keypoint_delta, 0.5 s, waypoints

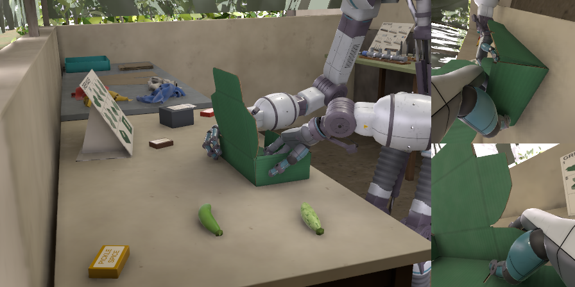R 18 487 1539, 10 53 -84, -86 -38 -34, 33, tips 33 35 152, 30 88 155, 6 88 155. L 148 458 1292, -67 72 -18, 32 6 -94, 11, tips 21 -45 152, 31 -77 154, 6 -76 154. Base. Camera 1285, -1 28 96, 100 3 0

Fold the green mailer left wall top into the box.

R503510499528516514472490489t462466496i500500500m500500499 L502501501496500510503501489t504484495i499516494m500509496 B500500500
